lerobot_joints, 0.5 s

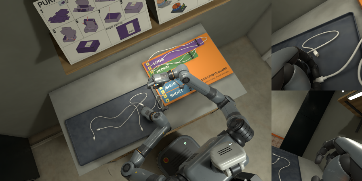R joints 22 32 -10 111 85 -57 -25, 586 -62 199, 14 63 -76, 46 64 62, 13, tips 17 26 108, 26 67 109, 6 44 75, -13 40 67. L joints 42 38 -74 114 13 -91 100, 504 33 3, 0 -3 -100, -96 -29 1, 1, tips 17 -33 107, 25 -56 109, 6 -44 75, -13 -40 66. Torso joints 648. Base. Camera 286 218 1508, 25 -14 -96, -63 -77 -5
{"right_j1.pos": 22.1, "right_j2.pos": 32.2, "right_j3.pos": -10.0, "right_j4.pos": 110.7, "right_j5.pos": 85.1, "right_j6.pos": -57.1, "right_j7.pos": -25.0, "right_grip.pos": 13, "right_thumb_x.pos": 17.4, "right_thumb_y.pos": 26.1, "right_thumb_z.pos": 107.8, "right_index_x.pos": 25.8, "right_index_y.pos": 67.1, "right_index_z.pos": 109.2, "right_middle_x.pos": 5.6, "right_middle_y.pos": 43.9, "right_middle_z.pos": 74.7, "right_ring_x.pos": -13.1, "right_ring_y.pos": 40.2, "right_ring_z.pos": 66.7, "left_j1.pos": 42.2, "left_j2.pos": 37.5, "left_j3.pos": -73.9, "left_j4.pos": 113.6, "left_j5.pos": 13.4, "left_j6.pos": -90.7, "left_j7.pos": 100.4, "left_grip.pos": 1, "left_thumb_x.pos": 17.4, "left_thumb_y.pos": -32.8, "left_thumb_z.pos": 107.2, "left_index_x.pos": 24.8, "left_index_y.pos": -56.4, "left_index_z.pos": 108.6, "left_middle_x.pos": 5.6, "left_middle_y.pos": -43.7, "left_middle_z.pos": 74.7, "left_ring_x.pos": -13.1, "left_ring_y.pos": -40.0, "left_ring_z.pos": 66.4, "t1.pos": 648.2, "forward.pos": 0.0, "left.pos": 0.0, "turn_left.pos": 0.0}

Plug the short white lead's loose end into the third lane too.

{"right_j1.pos": 22.2, "right_j2.pos": 32.1, "right_j3.pos": -10.1, "right_j4.pos": 110.6, "right_j5.pos": 85.1, "right_j6.pos": -57.1, "right_j7.pos": -25.0, "right_grip.pos": 13, "right_thumb_x.pos": 17.5, "right_thumb_y.pos": 26.4, "right_thumb_z.pos": 107.3, "right_index_x.pos": 25.6, "right_index_y.pos": 67.1, "right_index_z.pos": 109.3, "right_middle_x.pos": 5.6, "right_middle_y.pos": 44.0, "right_middle_z.pos": 74.6, "right_ring_x.pos": -13.1, "right_ring_y.pos": 40.4, "right_ring_z.pos": 66.4, "left_j1.pos": 42.2, "left_j2.pos": 37.5, "left_j3.pos": -73.9, "left_j4.pos": 113.5, "left_j5.pos": 13.5, "left_j6.pos": -90.5, "left_j7.pos": 100.3, "left_grip.pos": 0, "left_thumb_x.pos": 18.7, "left_thumb_y.pos": -43.9, "left_thumb_z.pos": 103.3, "left_index_x.pos": 23.8, "left_index_y.pos": -45.7, "left_index_z.pos": 102.9, "left_middle_x.pos": 5.6, "left_middle_y.pos": -43.8, "left_middle_z.pos": 69.4, "left_ring_x.pos": -13.1, "left_ring_y.pos": -40.1, "left_ring_z.pos": 61.2, "t1.pos": 648.1, "forward.pos": 0.0, "left.pos": 0.0, "turn_left.pos": 0.0}
